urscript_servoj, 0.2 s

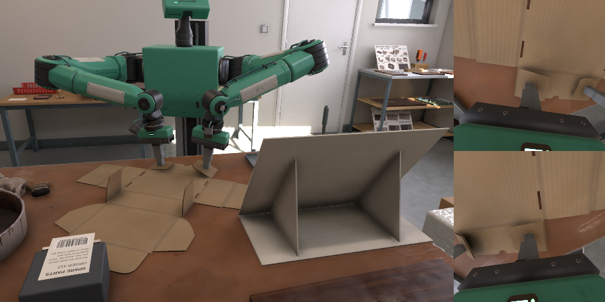R joints 95 20 -102 104 -88 72 -87, 524 16 800, 3 13 -99, -17 -98 -13, 0. L joints 111 41 -121 108 106 -63 49, 551 179 813, -2 -14 -99, -17 -98 14, 0. Torso joints 485. Base. Camera 1515 340 1246, -93 -9 -37, -11 99 2
servoj([1.6631, 0.3493, -1.7758, 1.8115, -1.5415, 1.2532, -1.5150]) # right
rq_move(255) # right
servoj([1.9328, 0.7234, -2.1072, 1.8870, 1.8417, -1.1081, 0.8496]) # left
rq_move(255) # left
set_torso([0.485])
set_base([0.000, 0.000, 0.0000])

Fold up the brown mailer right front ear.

servoj([1.6816, 0.3792, -1.7657, 1.8372, -1.5281, 1.2652, -1.5193]) # right
servoj([1.9764, 0.7003, -2.1076, 1.8235, 1.8780, -1.1744, 0.8004]) # left
